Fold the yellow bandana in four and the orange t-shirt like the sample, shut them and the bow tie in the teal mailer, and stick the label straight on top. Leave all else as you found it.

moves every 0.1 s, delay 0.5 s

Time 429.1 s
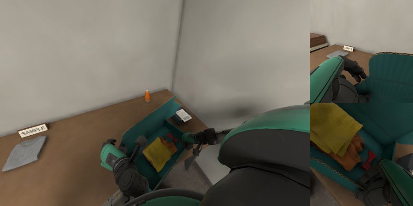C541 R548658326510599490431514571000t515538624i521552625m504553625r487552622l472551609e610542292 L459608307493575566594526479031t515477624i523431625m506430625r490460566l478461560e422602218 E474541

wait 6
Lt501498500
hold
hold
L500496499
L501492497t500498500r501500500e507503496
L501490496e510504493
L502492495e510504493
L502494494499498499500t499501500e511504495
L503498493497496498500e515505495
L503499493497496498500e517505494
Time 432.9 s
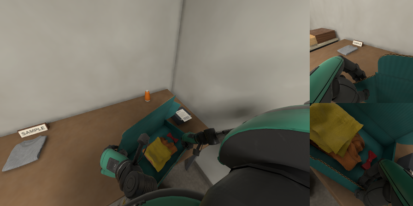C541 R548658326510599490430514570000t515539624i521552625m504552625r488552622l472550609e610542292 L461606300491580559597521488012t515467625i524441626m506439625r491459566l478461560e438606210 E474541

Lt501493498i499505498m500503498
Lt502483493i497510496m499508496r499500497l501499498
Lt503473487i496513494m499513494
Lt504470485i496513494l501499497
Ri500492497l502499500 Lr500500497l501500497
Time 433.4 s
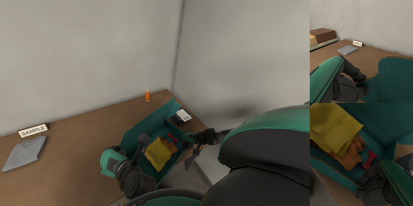C541 R548658326510599490430514570000t515539624i521552625m504552625r488552622l472550609e610542292 L461606300490580559597521488001t515462625i524447626m506445626r491459566l478461560e438606210 E474541

Lt505471486
Lr500500497l500500498
Lt505473487r500500497l500500498
hold
Lr500499497l500499498
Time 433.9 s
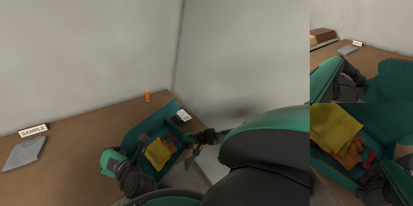C541 R548658326510599490430514570000t515539624i521552625m504552625r488552622l472550609e610542292 L461606300491580559597521488000t514461624i522450626m507447625r490459563l479460557e438606210 E474541

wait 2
R499499500500501500500 L499499501500501500500r500499498l500499498
R499499500500502500500 L498499503
R498499501 L497500505500502500500
R498499501500502500500 L496500507r500499499
R498499501500503500500 L496500508500502500500
R498500501500503500500t503519492r500496498l500498499 L496500508500502500500
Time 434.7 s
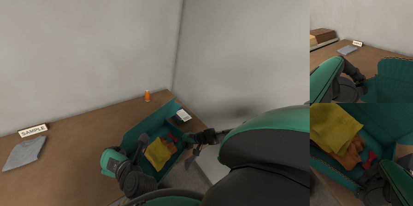C541 R548658326510599490430514570000t516539624i522552625m504552625r488552622l473550609e610542292 L461606300491580559597521488000t514460624i522449626m507447625r490459558l478459553e438606210 E474541

R498500501500503500500 L496500509500503500500
R498499502500503500500 L495500510500503500500
R497499502500504500500 L495500510500503499500
R497499502500504500500 L495500511500503499500
R497500502500504500500 L494500512500503500500
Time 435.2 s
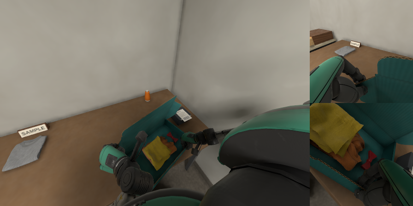C541 R547658326510599490433514573000t516539624i522552625m504552625r488552622l473550609e610542292 L460606304492580559597521485000t514460624i522449626m507447625r490457556l478458551e436606211 E474541

R497500502500504500500 L494500512500504500500
R496499502500504500500 L494500512500504500500
R496499502500504500500 L494500512500504500500e492498507
R496499503500504500500 L494501514500503500500
R496500503500504500500 L494500514500503500500
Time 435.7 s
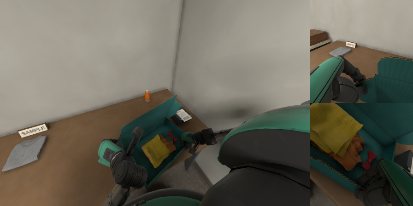C541 R546658327509599489437514576000t516539624i522552625m504552625r487552622l472550609e610543292 L457606309496580560596520480000t514460624i522449626m507447625r490457556l478458551e434605213 E474541

R496499502500504500500 L495500513500504500500
R496499502500504500500 L495500512500504500500
R496499502500504500500 L495500512500503500500
R496500502500504500500 L495500512500503500500
R496500502500504500500 L495500513500503500500
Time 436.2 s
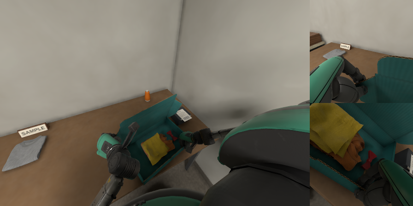C541 R545658328508599489441514580000t516538624i522552625m504552625r487552621l472550609e609544293 L455606315499580560594521474000t514460624i522449626m507447625r490457556l478458551e431605216 E474541

R496499502500504500500 L495500512500503499500
R496499502500504500500 L496501511500503499500
R496499502500503500500 L496501511500503500500
R496499503500503500500 L496500510500503500500
R497499502500503500500 L496500509500503500500e493497505
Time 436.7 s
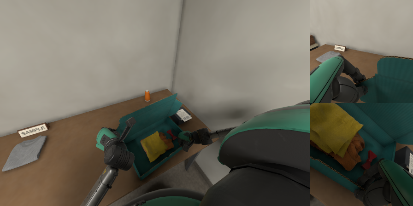C541 R543658329508599488446514583000t516538624i522552625m504552625r487552621l472550609e609546294 L452606321503580560592521468000t514460624i522449626m507447625r490457556l478458551e429604218 E474541

R497500502500503500500 L496500508
R497500501 L497500508500502500500
R498499502501502500500 L497500507
R498499502501502500500 L498500506
R499500501500502500500 L499500503500501500500
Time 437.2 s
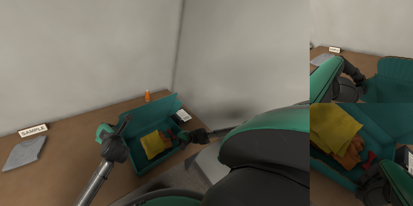C541 R541658330507599487451514586000t516538624i522552625m504552625r487552621l472550609e608548294 L450606327506580559591520463000t514460624i522449626m507447625r490457556l478458551e428603221 E474541

hold
R500499500
hold
hold
L501500500501498499500
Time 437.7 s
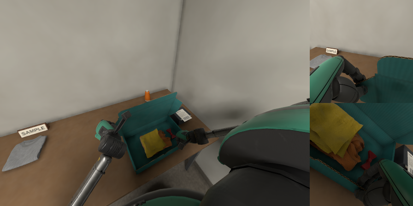C541 R540658330507599488453514587000t516538624i522552625m504552625r487552621l472550609e608549295 L449606330507580559590520461000t514460624i522449626m507447625r490457556l478458551e426602223 E474541

L501501499501496499500
L502501499501495499500
L502501499500495499500
Rt502520492i499493497r501496498 L502500500500494498500
L502500499501494498500
L502500499501494498500
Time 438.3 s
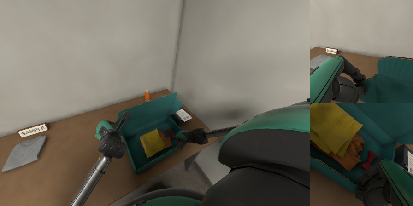C541 R540658330507599488453514587000t516538624i522552625m504552625r487552621l472550609e608549295 L449606330507580560590520462000t514460624i522449626m507447625r490457556l478458551e426602223 E474541

L502500499501493498500
L502500500501493498500
L503500500501493499500
L503500499501493499500
L503500499501493498500
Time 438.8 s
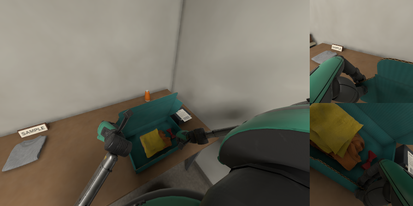C541 R540658330507599488453514587000t516538624i522552625m504552625r487551621l472550609e608549294 L450606330503579561594519471000t514460624i522449626m507446625r490457556l478458551e430603224 E474541

L503500499501493498500i499513494m498513493
L503500500501493498500
L503500500501493498500i498511496m499512494
L502500500501493498500i497506498m501510495e507499507
L503500499501492498500t507472487m502510495
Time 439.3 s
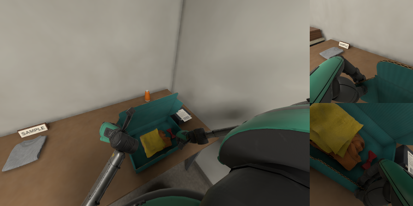C541 R540658330507599488453514587000t516538624i522552625m504552625r487551621l472549609e608549294 L451606330498578562597516483000t514460624i522449626m507446625r490457556l478458551e436604226 E474541

L503500500501492498500i497508496m501512494
L503500500501493498500
L502500500501493498500t507475488i496509496m499516492
L503500499501493498500e506498507
L503500500501493498500m498517491
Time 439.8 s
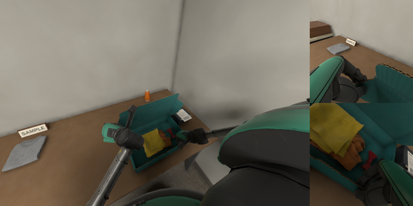C541 R540658330507599488453514587000t516539624i522552625m504552625r487551621l472549609e608549295 L452607330493577563599513495000t513460624i525450626m504445625r490457556l478458551e440604228 E474541

L503500500501493498500i497510496e501496510
L502499500501493498500
L501499500501494498500t510474487i497510496m503512494e499496510
L502500500500494498500t510473487m504510496
L502500500500494499500e499496511
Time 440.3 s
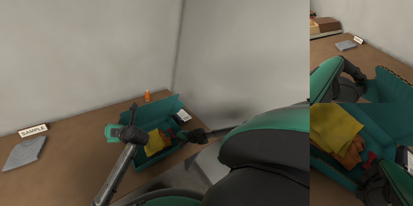C541 R540658330507599488454514587000t516539624i522552625m504552625r487551621l472549609e608549295 L453607330487577563599510508000t514459624i524449625m508444626r490457556l478458551e445603232 E474541

L502499500501494499500i497511495m500515492
L502500500501495498500e498496509
Rr501497499l502498499 L502500500501495498500
L501500500
hold
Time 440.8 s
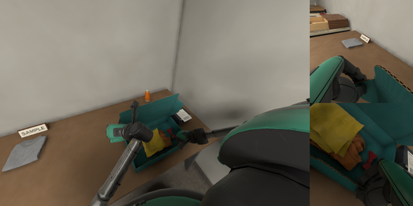C541 R540658330507599488454514587000t516539624i522552625m504552625r487551621l472549609e608549295 L454607330482576562598507519000t513459623i524449626m505444626r490457556l478458551e446602236 E474541

hold
Lt505497500i501495501m500508496
Lt506495499i500495501m500511494
Lt507494499i500494501
Lt508491498i500495501
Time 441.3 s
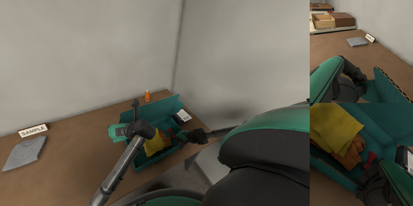C541 R540658330507599488454514587000t516539624i522552625m504552625r488551622l473549609e608549294 L454607330478576562596506526000t513459623i524450625m504444626r490457556l478458551e446600240 E474541

Lt509487496i501495500
Rl500499500 Lt510484494i502495500
Lt511482493i502495500
hold
hold
hold
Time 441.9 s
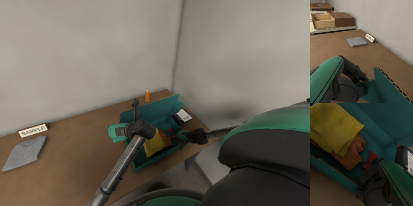C541 R540658330507599488454514587000t516539624i522552625m504552625r488551622l473549609e608549295 L454607330479576562596506526002t513461625i525444626m503444625r490457556l478458551e446600240 E474541

hold
L501499500500499499500t506497498i502496500e497498505
L502499500500498499500t506495497e496497507
L502500500500497499500t507493496e499497506
L503500500501497499500t508488495
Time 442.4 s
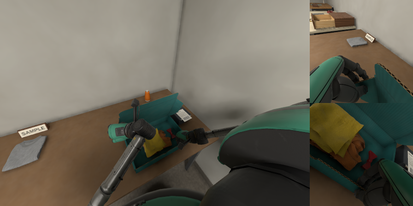C541 R540658330507599488453514587000t516539624i522552625m504552625r488552622l472549609e608549295 L454607330479576562596506526003t515459624i527438626m503443625r490457556l478458551e446600240 E474541

L503500500501497499500t508484495
L503500500500496499500t508481494e510500501
L503500501500496499500e512500501
L503500501500496499500e512500501
L503499501501497499500e510499501
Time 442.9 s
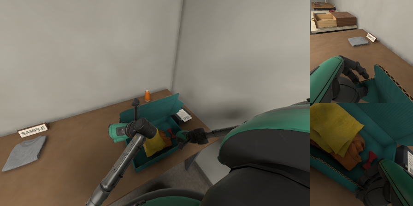C541 R540658330507599488454514587000t516539624i522552625m504552625r488552622l472549609e608549294 L455607330478576561596505529006t515461623i529434626m503445625r490457556l478458551e445599241 E474541

L503499500501497499500e509499500
L502499501501497499500e509499501
L502500501501497498500e509499501
Rl502498499
hold
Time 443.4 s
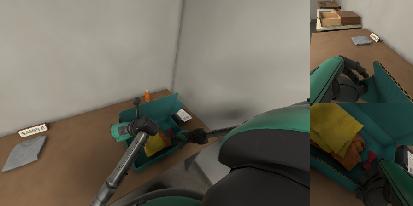C541 R540658330507599488453514587000t516539624i522552625m504552625r488552622l472549609e608549294 L456607330475576560594504534004t516458624i529434626m503443625r490457556l478458551e449599242 E474541

L500499499500499500500
hold
L501499500
hold
hold
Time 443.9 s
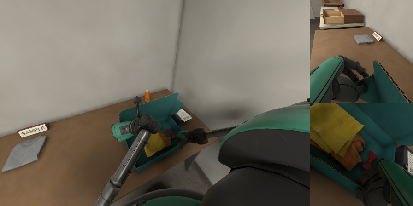C541 R540658330507599488454514587000t516539624i522552625m504552625r488552622l473549609e607549294 L457607331474576560593502538003t517457624i529434626m503443625r490457556l478458551e453598242 E474541

hold
hold
L499499499500501500500t501500500m500506497
L498499499500502500500t500499500m500501500
Rt503520491l500498499 L498500499500503501500t500501500i500499500m500499500e491501499
L499500499500503501500t501500499i500498500m500498500e489500500
